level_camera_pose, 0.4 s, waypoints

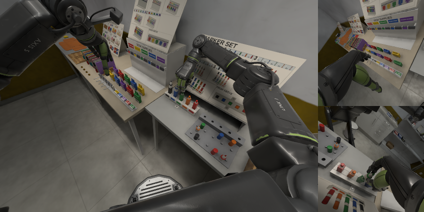R 141 386 473, 1 100 -1, -71 0 -70, 13, tips 15 32 124, 24 60 125, 6 59 125, -10 43 56, -22 41 51. L -211 223 419, 0 100 0, 21 0 -98, 96, tips 15 12 123, 21 -106 124, 4 -106 125, -13 -107 122, -28 -104 102. Base. Camera 523, 0 76 66, 100 0 0
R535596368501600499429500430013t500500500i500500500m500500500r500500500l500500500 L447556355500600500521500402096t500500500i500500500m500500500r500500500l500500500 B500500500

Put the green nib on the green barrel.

R535597369501600499429500430000t501515495i499493498m500493497
